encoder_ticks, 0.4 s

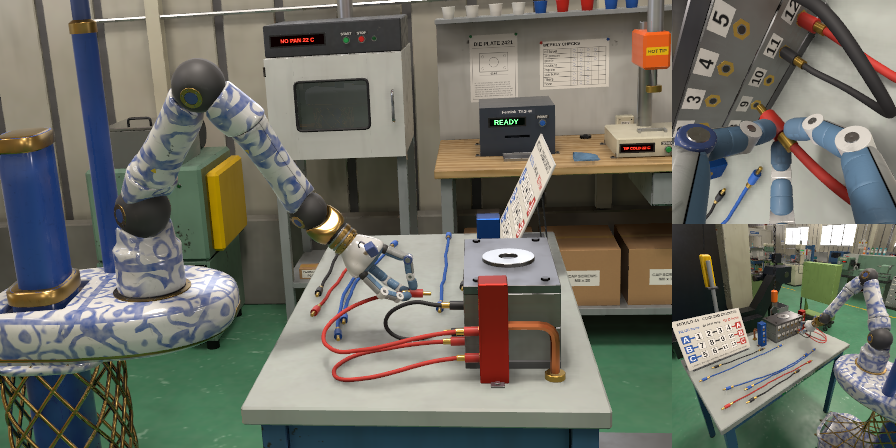R joints 47 36 43 130 28 -31 135, 585 -82 944, 73 -10 -67, -67 8 -74, 9, tips 0 -16 142, 11 3 143, -11 3 143. Torso joints 557. Base. Camera 543 -1727 1525, -5 97 -26, 100 4 -6
2578,2455,2534,3528,2370,1696,3588,9,0,-16,142,11,3,143,-11,3,143,557,0,0,2048

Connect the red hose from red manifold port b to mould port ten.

2621,2676,2541,3527,2091,1421,3642,9,0,-13,141,-12,-1,128,11,-2,129,557,0,0,2048
